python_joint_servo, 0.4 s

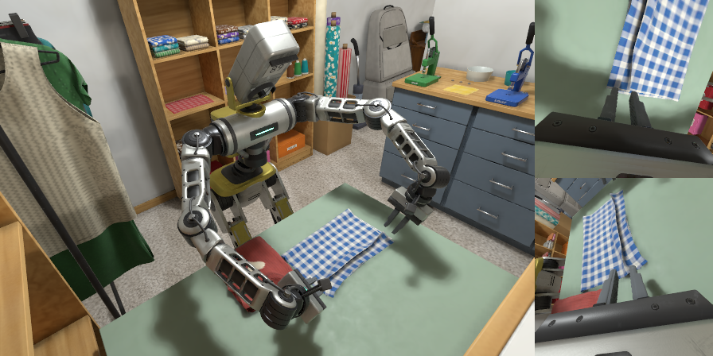R joints 72 32 -75 43 -51 90 -73, 537 -168 829, -23 77 -59, 93 0 -36, 21. L joints 98 21 -122 52 -45 82 -68, 538 162 835, -26 -26 -93, -96 -1 27, 21. Torso joints 323. Base. Camera 871 -527 1523, -68 47 -57, 60 79 -7
right.servo_j([1.249, 0.554, -1.313, 0.756, -0.886, 1.573, -1.281])
right.gripper.move(0.021)
left.servo_j([1.713, 0.369, -2.128, 0.900, -0.784, 1.425, -1.181])
left.gripper.move(0.021)
torso.move(0.323)
base.move(0.000, 0.000, 0.000)

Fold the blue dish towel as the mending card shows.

right.servo_j([1.317, 0.648, -1.342, 0.991, -0.985, 1.474, -1.211])
right.gripper.move(0.024)
left.servo_j([1.874, 0.505, -2.177, 1.262, -0.934, 1.168, -0.830])
left.gripper.move(0.024)
